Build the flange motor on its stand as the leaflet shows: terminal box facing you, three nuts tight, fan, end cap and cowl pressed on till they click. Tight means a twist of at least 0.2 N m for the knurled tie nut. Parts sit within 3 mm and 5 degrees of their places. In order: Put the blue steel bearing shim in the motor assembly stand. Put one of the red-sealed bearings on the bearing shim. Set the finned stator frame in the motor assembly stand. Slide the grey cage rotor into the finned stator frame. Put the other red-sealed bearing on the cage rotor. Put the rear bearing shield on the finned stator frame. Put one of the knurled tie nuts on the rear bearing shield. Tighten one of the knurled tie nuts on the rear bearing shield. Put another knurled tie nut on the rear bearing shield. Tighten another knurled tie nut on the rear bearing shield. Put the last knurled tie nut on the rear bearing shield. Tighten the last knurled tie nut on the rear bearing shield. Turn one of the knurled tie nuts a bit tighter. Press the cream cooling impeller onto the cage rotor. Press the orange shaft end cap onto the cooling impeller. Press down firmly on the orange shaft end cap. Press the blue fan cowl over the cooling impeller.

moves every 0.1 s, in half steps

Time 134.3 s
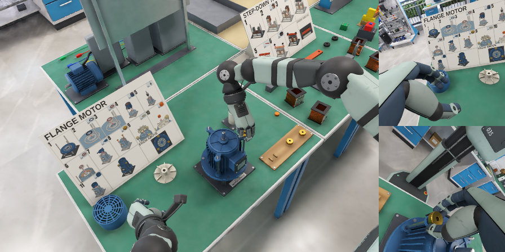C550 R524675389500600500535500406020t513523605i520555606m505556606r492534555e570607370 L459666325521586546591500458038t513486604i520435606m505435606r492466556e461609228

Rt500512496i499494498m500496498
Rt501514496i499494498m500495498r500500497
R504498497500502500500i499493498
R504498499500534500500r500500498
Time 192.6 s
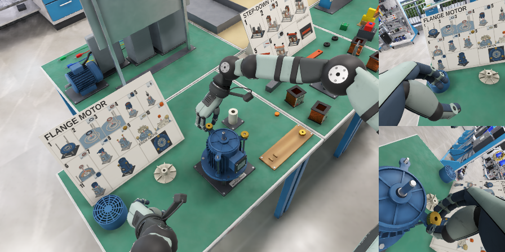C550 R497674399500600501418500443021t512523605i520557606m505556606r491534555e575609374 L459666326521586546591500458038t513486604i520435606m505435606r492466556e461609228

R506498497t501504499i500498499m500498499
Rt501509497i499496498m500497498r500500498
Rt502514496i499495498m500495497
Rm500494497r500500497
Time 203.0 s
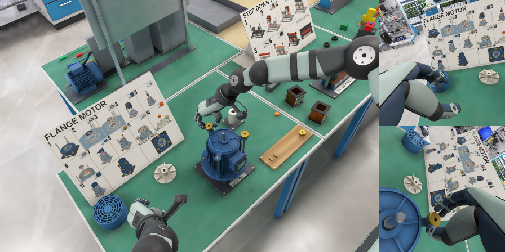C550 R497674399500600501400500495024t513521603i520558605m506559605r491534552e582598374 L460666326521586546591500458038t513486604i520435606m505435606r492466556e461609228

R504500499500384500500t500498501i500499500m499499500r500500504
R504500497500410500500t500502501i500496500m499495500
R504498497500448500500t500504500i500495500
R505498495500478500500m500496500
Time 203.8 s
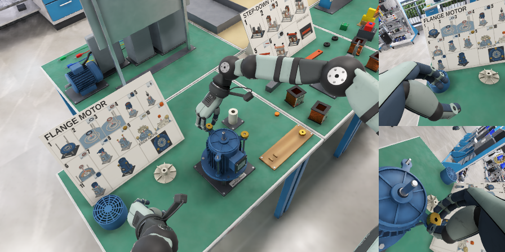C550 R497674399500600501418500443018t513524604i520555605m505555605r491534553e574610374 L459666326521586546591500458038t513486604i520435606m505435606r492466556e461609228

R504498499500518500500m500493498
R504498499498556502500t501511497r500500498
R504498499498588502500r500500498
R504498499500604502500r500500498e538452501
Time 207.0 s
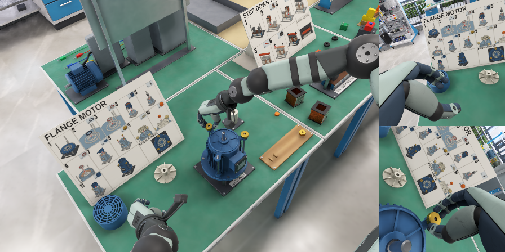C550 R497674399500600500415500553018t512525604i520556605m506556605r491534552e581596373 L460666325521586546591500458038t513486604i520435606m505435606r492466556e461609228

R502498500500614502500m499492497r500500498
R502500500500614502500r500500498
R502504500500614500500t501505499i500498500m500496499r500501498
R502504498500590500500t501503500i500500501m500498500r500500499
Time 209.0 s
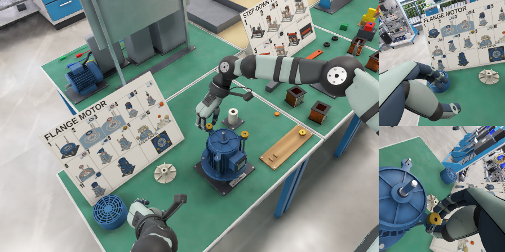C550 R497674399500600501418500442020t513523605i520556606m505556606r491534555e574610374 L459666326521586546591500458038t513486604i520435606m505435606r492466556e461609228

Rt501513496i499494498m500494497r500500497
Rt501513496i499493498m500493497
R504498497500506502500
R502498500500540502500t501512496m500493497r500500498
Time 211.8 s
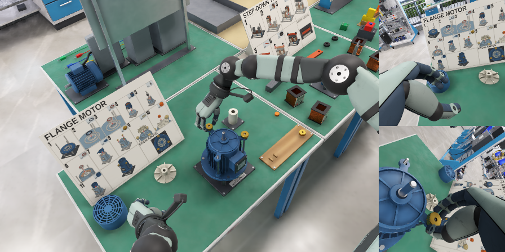C550 R497675399500600500416500445021t513522605i520556606m505556605r491533555e575609374 L459666326521586546591500458038t513486604i520435606m505435606r492466556e461609228

R504498499500552500500t500503499i500499499m500500499
R506498499500590502500t501508498i499497499m500499499r500500499
R506498499500606502500t502513496i499495498m500496498r500500497e541456504
R502498500498610502500t502513496i499493498m500494498
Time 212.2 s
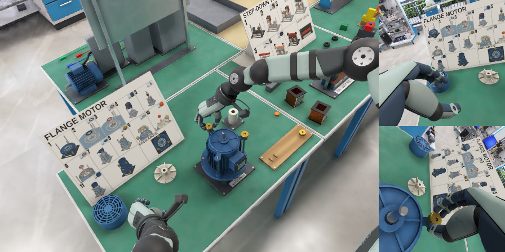C550 R497674399500600500400500506018t512525604i520556605m505557605r491534553e583600375 L460666325521586546591500458038t513486604i520435606m505435606r492466556e461609228

R502498502500612500500t502513496i499492498m500492497
R502498502500614500500m500491497r500500498
R502498502500614502500t503512497r500500498
R502498502500614502500r500500498
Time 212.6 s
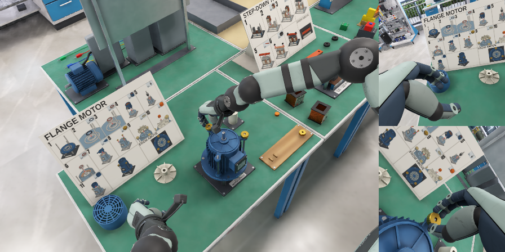C550 R497674399499600500437500577017t511525604i520554605m506555604r491534551e576595369 L459666325521586546591500458038t513486604i520435606m505435606r492466556e461609228

R505498503500614500500m499493498r500500498
R504502499500604500500t503508498i499497499m500497499
R501506496500570500500t500498500i500503500m500502500r500500501
R504506497500524500500t501496501i501504501m500503501
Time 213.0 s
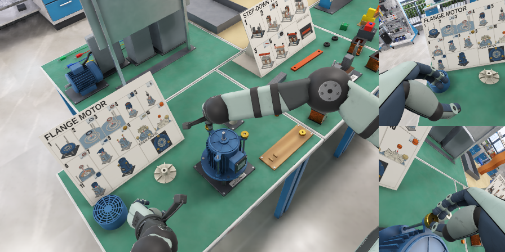C550 R497674399499600501491499600011t510529603i520551604m505553604r491533550e558601356 L459666325521586546591500458038t513486604i520435606m505435606r492466556e461609228

R504506501500464498500t501495501i501505501m500503501
R504506501500418498500t501494501m500503501
R506506499498394498500i500503500m500503500e597472573
R508508497498386498500t500493501i500503500m500503500
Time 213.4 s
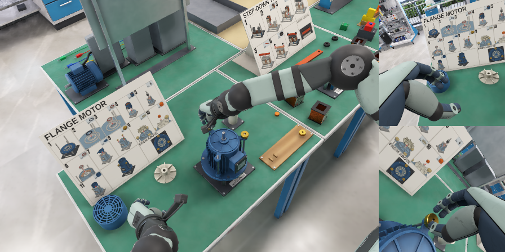C550 R497674399500600501440500580018t513526603i520556605m505557605r491534551e570596365 L460666325521586546591500458038t513486604i520435606m505435606r492466556e461608228

R506508499498384500500t498491501m500501500
R502502500500384500500t498493501
R502498498500384500500t499498500i500501500
R504498497500382502500t501500500r500500502
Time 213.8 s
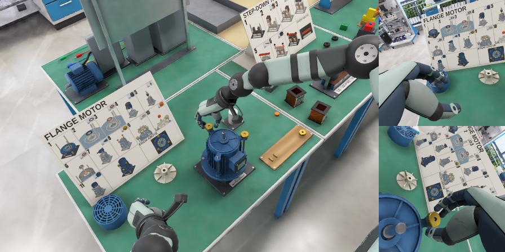C550 R497674399501600501400501510027t511519604i521559605m505558605r491534551e582597374 L460666326521586546591500458038t513486604i520435606m505435606r492466556e461609228

R504498497500382502500m500501500r500500503
R504498499500388502500t501503500i499499500m500499500r500500504
R504498497500420500500t501505500i499496500m500496500
R504500497500458500500
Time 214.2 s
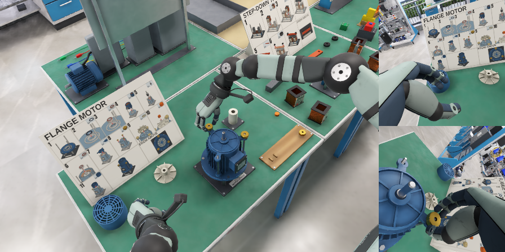C550 R497674399500600501416500446022t512522604i520557605m505556605r491533555e575608375 L459666326521586546591500458038t513486604i520435606m505435606r492466556e461609228

R506498497500484500500t500504500i500496500m500496500
Rt500503499i500499500m500500499
Rt501508498i500497499m500497499r500501498
Rt501513496i499495498m500494497r500500497
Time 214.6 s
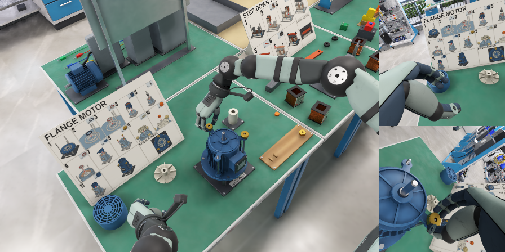C550 R497674399500600501418500442019t512524604i520556605m505556605r491534554e574610374 L460666325521586546591500458038t513486604i520435606m505435606r492466556e461609228

R504500499500508500500t502515495i499493498m500492497
R504500499498540500500t502520493i499491497m500489496r500500498
R504500499498576500500t503520493i499490497r500500498
R504500499500600502500t503515495i499492498m499491497r500500498e548452507
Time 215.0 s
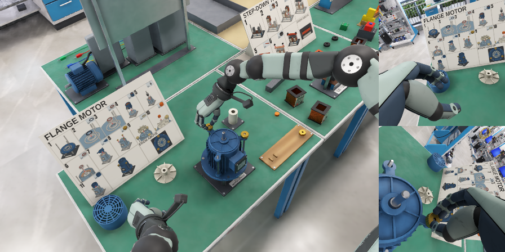C550 R497674399500600500403500475011t510530603i520552604m506555605r491534551e579604375 L460666325521586546591500458038t513486604i520435606m505435606r492466556e461609228

R504504499500610500500t503509498i499497500m499494498r500500498
R504504499498614500500t504510497m499493498r500501498
R504504501498616500500t504511496i499496499m500493497
R504504501500616500500t505512496m500492497r500501499
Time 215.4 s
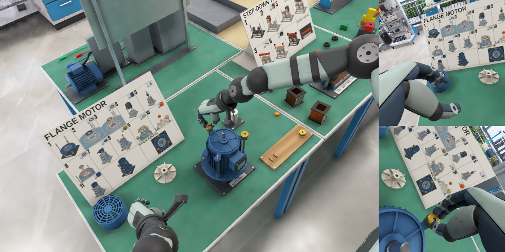C550 R497674399499600499416500554010t510530603i520551604m505554605r491535549e581596373 L460666325521586546591500458038t513486604i520435606m505435606r492466556e461609228

R504504499502616500500t505513495i499495498r500501499
R504504499502616500500t505514494m499491496
R504504501500614500500t505515494i499494498r500501499
R504504499500590502500t505512496i499496499m499493497r500500501
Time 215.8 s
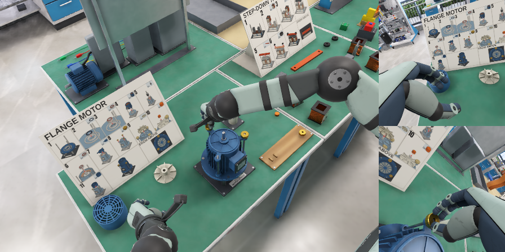C550 R497674399500600500481500598010t508530603i520551604m505554605r491536548e563598360 L459666325521586546591500458038t513486604i520435606m505435606r492466556e461609228

R506502499500552502500t504502499i499502500m500499499r500499503
R506504501500494500500t505492501i500507501m501504500r500499505
R506504501500438498500t505489502i500508501m501505501r500499505e557476548
R506504501500404500500t505488502i500508501m500506501r500499504
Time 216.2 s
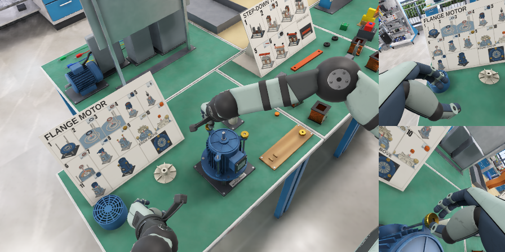C550 R497674399500600500465500594018t512527603i520557605m506558605r491534553e563599361 L460666325521586546591500458038t513486604i520435606m505435606r492466556e461608228

R504504497500392500500t503488503i500503501m500503501r500499503
R504504497500388500500t501489502m500501500
R502498498500384500500t500498500
R502496500500384502500t499502500
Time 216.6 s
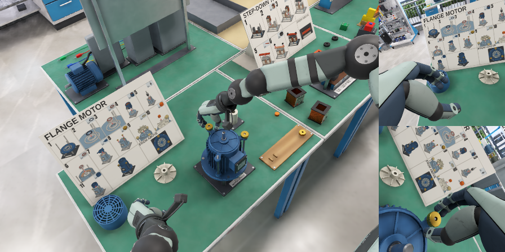C550 R497675399501600500408501539030t514516605i520559606m505559605r491534556e580596372 L460666326521586546591500458038t513486604i520435606m505435606r492466556e461609228

R502496500500384502500t499504500
R502498502500384502500
R502498500500384500500
R504498497502406500500t499504500i500495500m500496500
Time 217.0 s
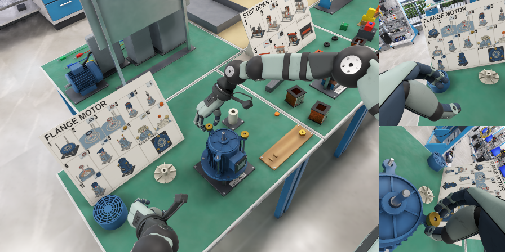C550 R497674399500600500409500459027t513520605i520559606m505559605r491534556e579604375 L460666326521586546591500458038t513486604i520435606m505435606r492466556e461609228

R504498497500442502500t500506500i500494500m500495500
R506498497500494500500t500506500i500494500m500495500
R506498499498552500500t500502499i500498499
R506498499498590502500t501510497i499494498m500496498r500500499e548452509
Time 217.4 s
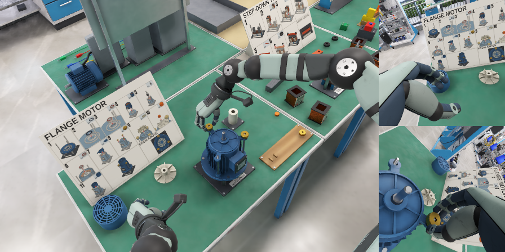C550 R497674399500600500405500468020t512522605i520555606m506556606r491534556e578605375 L459666326521586546591500458038t513486604i520435606m505435606r492466556e461609228

R506498499500606502500t503519494i498490497m499492497r500500497
R504498499500610500500t504525491i498487496m499489495e517466494
R502498502500614500500t505523491m499487494
R504504501500614500500t504517494m500490496r500500498
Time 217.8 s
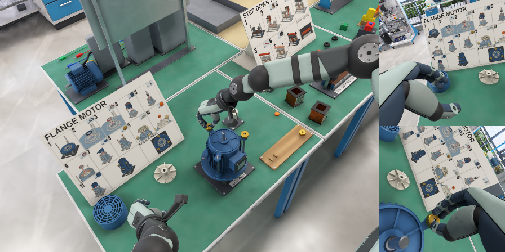C550 R497674398500600500407500536010t510530603i520550605m505555605r491534553e582597374 L460666325521586546591500458038t513486604i520435606m505435606r492466556e461609228

R505506503500614500500t505517493r500500498
R505506503500614500500t505518493i498491497m500489496r500500498
R505504503500614500500t505516493i498492497r500500498
R507504503500604500500t505515494i498493497m499490496
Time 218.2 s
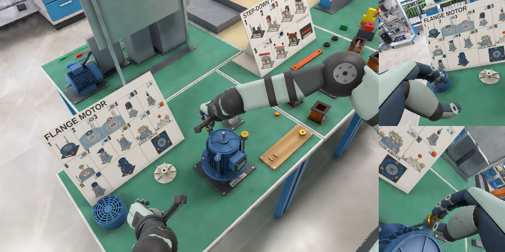C550 R496674399499600500472499596009t509530603i520550604m506554605r491534550e566597363 L459666325521586546591500458038t513486604i520435606m505435606r492466556e461609228

R506504501500572500500t505508497i499498499m499495497r500500501
R508504499500538500500t504497500i500505500m499501499r500500504
Rt505490501i501509501m500505500r500500505
Rt504489502i500510501m500506501
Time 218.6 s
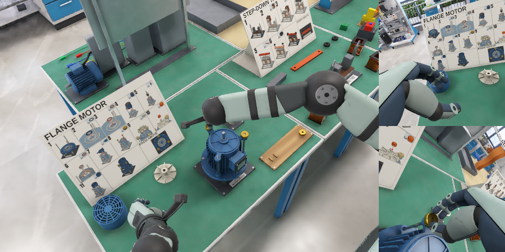C550 R497674399499600501497499600013t511528603i520553604m505555604r491533553e557603355 L460666326521586546591500458038t513486604i520435606m505435606r492466556e461608228

Rt503488502
Rt502490501i499502500
Rt500497500
Rt499501500
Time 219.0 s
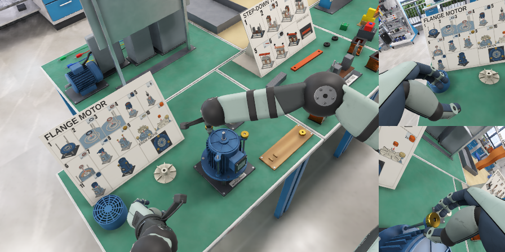C550 R497674399500600501497499600030t514516604i520559605m505559605r491534555e556603355 L459666325521586546591500458038t513486604i520435606m505435606r492466556e461609228

Rt499503500
R504500499
hold
R502500498
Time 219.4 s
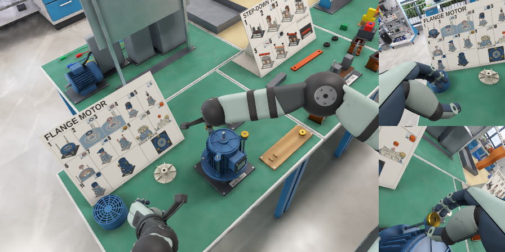C550 R497675399499600501497499600028t513519604i520559605m505559605r491534555e556603355 L460666326521586546591500458038t513486604i520435606m505435606r492466556e461609228

hold
Rt500499500i500501500m500501500
R504498499500488500500
R504498499500470500500
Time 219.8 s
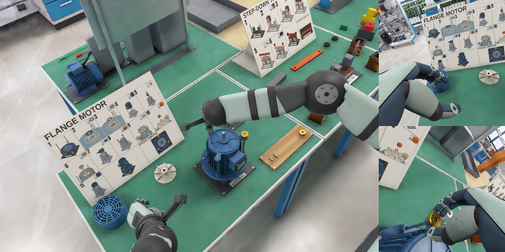C550 R497675399500600501491499600029t513518604i520560605m505560605r491534555e557602356 L459666325521586546591500458038t513486604i520435606m505435606r492466556e461609228

R504498501500446500500e553476547
R504500501500424500500
R506500501500410500500
R506498499498406500500
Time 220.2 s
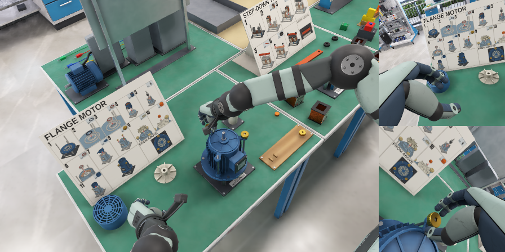C550 R497675399500600500439500579029t513518604i520560605m505560605r491534555e571596366 L460666326521586546591500458038t513486604i520435606m505435606r492466556e461609228

R504498499498406500500
R502500500500404500500
R502500500500404500500
R502500502500404500500
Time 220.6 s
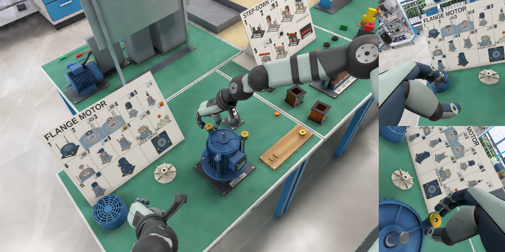C550 R497675399500600500402500522029t513518604i520560605m505560605r491534555e582597374 L460666326521586546591500458038t513486604i520435606m505435606r492466556e461609228

R504500501500404500500
R504500499500406500500
R504500497500420500500
R502498498500440500500
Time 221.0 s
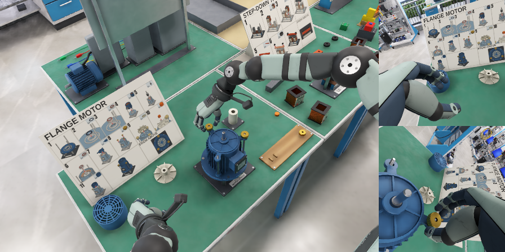C550 R497675399500600500408500461029t513518604i520560605m505560605r491534555e579604375 L459666326521586546591500458038t513486604i520435606m505435606r492466556e461609228

R504498497500466500500
hold
hold
hold
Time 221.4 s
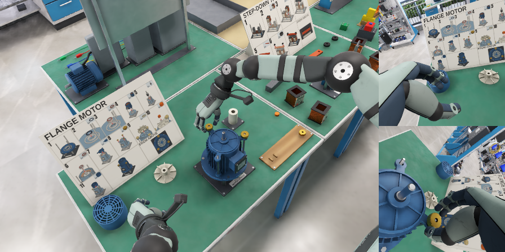C550 R497675399500600500412500452029t513518604i520560605m505560605r491534555e576607375 L460666325521586546591500458038t513486604i520435606m505435606r492466556e461609228

hold
hold
R500506500500502500500t500501500i500499500m500499500
R500510500500506500500t500505499m500497499
R500508500500508500500t500501500m500499500
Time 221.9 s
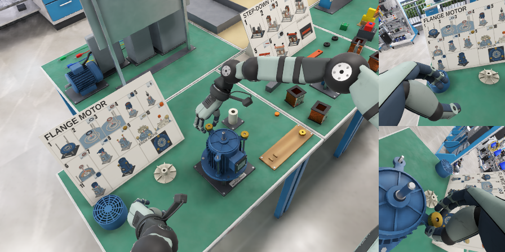C550 R496676399500600500411500454026t513520604i520559605m505559605r491534555e576608375 L459666326521586546591500458038t513486604i520435606m505435606r492466556e461609228

R502502500500510500500t500504500i500497500m500496500
R504498499500512500500t500499500i500496500m500496500
R504498499500518500500t500499500i500496500m500495500
R504498497500532502500i500496500m500495500
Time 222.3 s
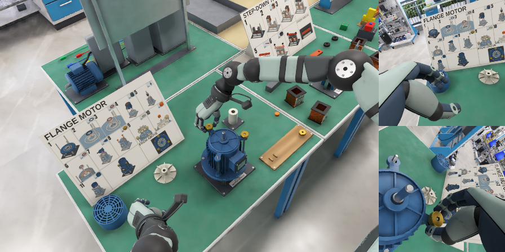C550 R496677399501600500406501465023t513520604i520555605m505554605r491534555e577606375 L460666326521586546591500458038t513486604i520435606m505435606r492466556e461609228

R502498500500546502500i500496500m500496500e525484507
R504498499500554500500i500496500
R504498499500556500500i500496500m500501500
R504498499500556500500t501508499i499497499m500496499
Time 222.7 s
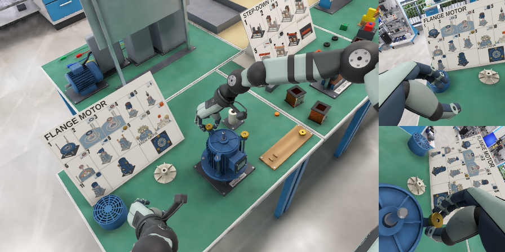C550 R496676399500600500400500503021t513519604i520552605m505553606r491534555e582602376 L460666325521586546591500458038t513486604i520435606m505435606r492466556e461609228

R504498499500556500500t502518495i499493497m500491496r500501498
R504498499500556500500t502520494i498492496m500489495r500500497
R504498499500556502500i498492497
R504496501500556502500t504520494i498491497m499487495r500500498
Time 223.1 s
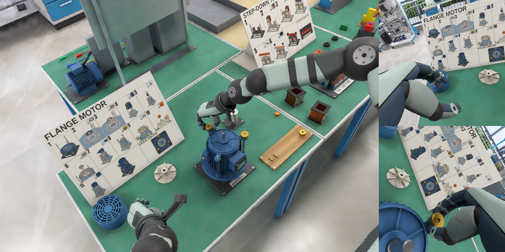C550 R496677399500600500410500543018t509522604i520552604m506553605r491534552e581598374 L459666325521586546591500458038t513486604i520435606m505435606r492466556e461609228

R504496501500552500500t506522493i498489497m498486494r500500498
R504496499500534500500t508525491i498488496m498484493r500500498
Rt509526490r500500498
R504498499r500501498
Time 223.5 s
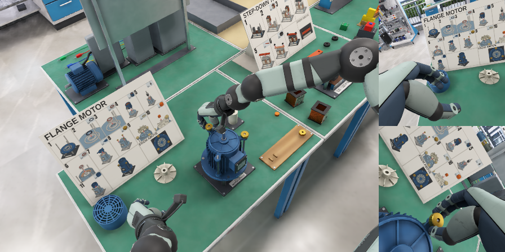C550 R496676399500600500420500560016t508522604i520551605m505552606r491534550e578597372 L459666326521586546591500458038t513486604i520435606m505435606r492466556e461609228

Rt510526490i498488495r500501498
Rt507520494i498491497m500488495
R504498499500494500500t502507499i499497499m500496499r500499500
R504496499500486500500t499500500i499500500m500501500r500499501
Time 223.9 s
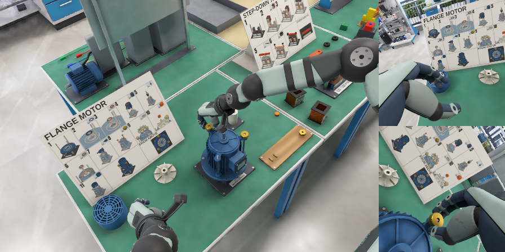C550 R496676399500600500418500557018t509522604i520552605m505553606r491534549e579597372 L459666326521586546591500458038t513486604i520435606m505435606r492466556e461609228

R504494499500476500500t500499500i500501500
R504494499500464500500m500501500r500500501
R504494499500442500500t500500499i500501500
R504498499500422500500t500498499i500502499m500503499
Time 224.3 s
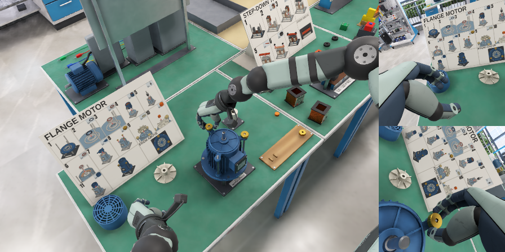C550 R496675399500600500404500527021t509520604i520554605m505554606r491534550e582598374 L460666325521586546591500458038t513486604i520435606m505435606r492466556e461609228

R504500499500414500500t501496500i500506500m500506499r500500502
R502500500500412500500t503497501i500506500r500500504
R502500498500410500500t503500501r500500504
R504500497500416500500t503502501i500501500m501500500r500500504
